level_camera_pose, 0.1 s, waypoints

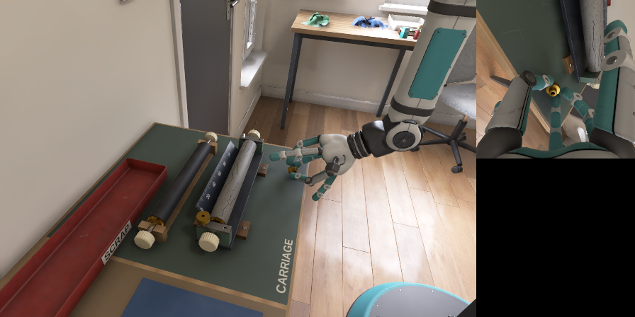R 161 473 573, -76 62 20, 6 -25 97, 23, tips 0 -19 146, 102 -33 138, 11 15 146, -11 16 146, -101 -33 138. Base. Camera 495, 3 61 79, 100 -4 0
R540618393424562520506475597023t500500500i500500500m500500500r500500500l500500500 B500500500

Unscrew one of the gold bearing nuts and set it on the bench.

R542619393424562520506476597019t500501500m501501500r501498500l499500499
